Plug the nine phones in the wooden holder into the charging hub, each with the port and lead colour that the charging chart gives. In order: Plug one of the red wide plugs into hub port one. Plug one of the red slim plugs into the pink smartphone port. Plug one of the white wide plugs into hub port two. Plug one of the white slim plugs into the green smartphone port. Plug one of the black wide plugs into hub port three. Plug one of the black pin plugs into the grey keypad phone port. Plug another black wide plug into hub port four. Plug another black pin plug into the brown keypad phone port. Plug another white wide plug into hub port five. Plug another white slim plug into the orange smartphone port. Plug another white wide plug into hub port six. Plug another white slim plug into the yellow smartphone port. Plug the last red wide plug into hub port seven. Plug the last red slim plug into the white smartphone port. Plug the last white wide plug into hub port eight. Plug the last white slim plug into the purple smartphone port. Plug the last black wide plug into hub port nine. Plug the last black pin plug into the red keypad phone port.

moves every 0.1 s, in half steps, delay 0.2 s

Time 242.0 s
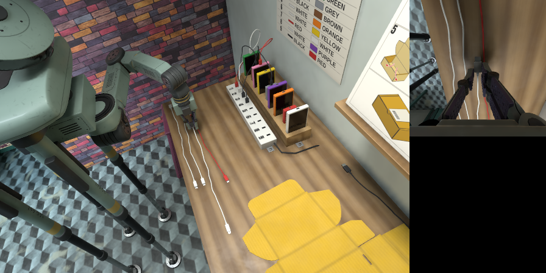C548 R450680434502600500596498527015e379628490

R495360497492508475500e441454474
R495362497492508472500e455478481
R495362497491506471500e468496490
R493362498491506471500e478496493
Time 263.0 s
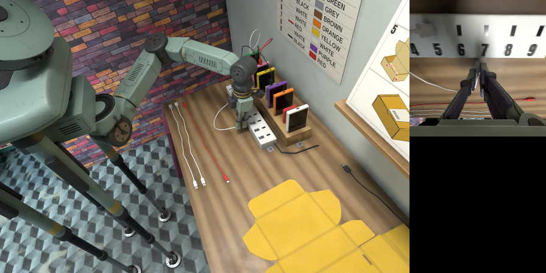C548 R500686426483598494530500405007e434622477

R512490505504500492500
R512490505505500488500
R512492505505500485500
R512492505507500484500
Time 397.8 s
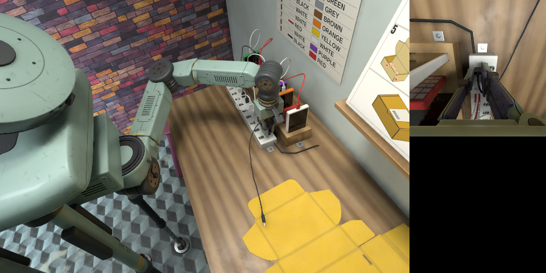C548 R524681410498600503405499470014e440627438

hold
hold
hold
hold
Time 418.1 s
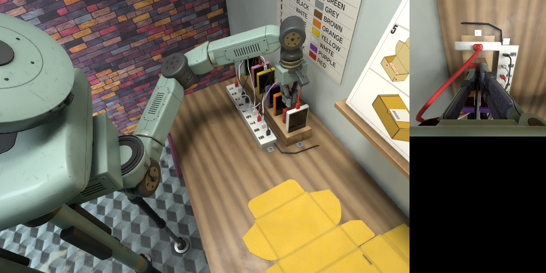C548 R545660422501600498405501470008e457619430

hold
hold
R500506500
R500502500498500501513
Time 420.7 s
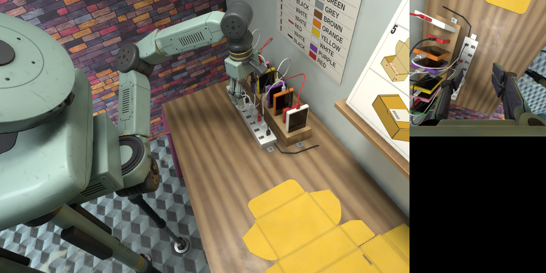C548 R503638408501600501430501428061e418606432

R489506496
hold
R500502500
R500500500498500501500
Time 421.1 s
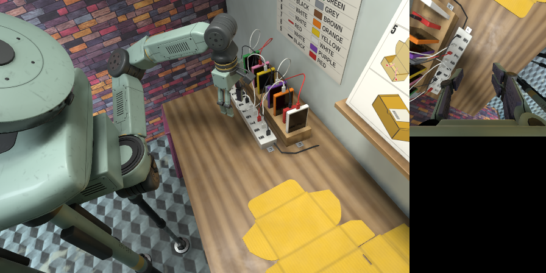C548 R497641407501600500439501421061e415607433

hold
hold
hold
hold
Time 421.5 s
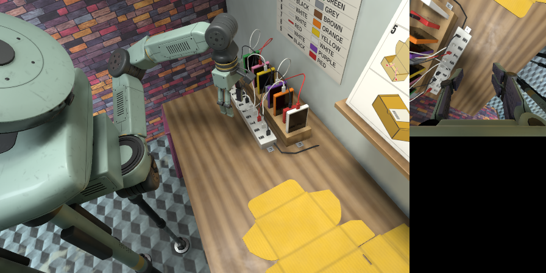C548 R497641407500600500439500421061e415607433

hold
hold
hold
hold
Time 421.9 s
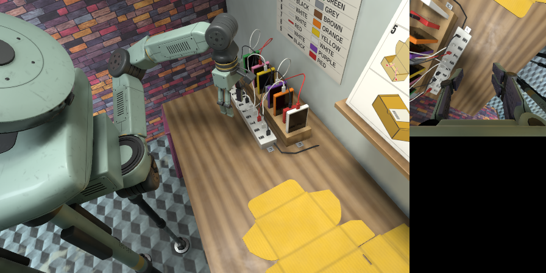C548 R497641407500600500439500421060e415607433

hold
hold
hold
hold
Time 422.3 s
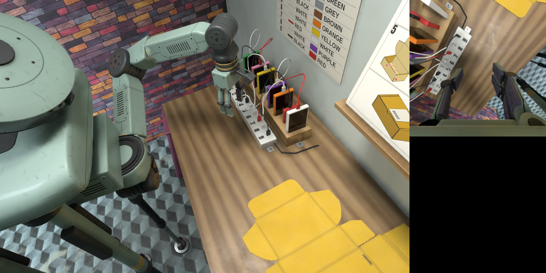C548 R497641407500600500439500421060e415607433

done
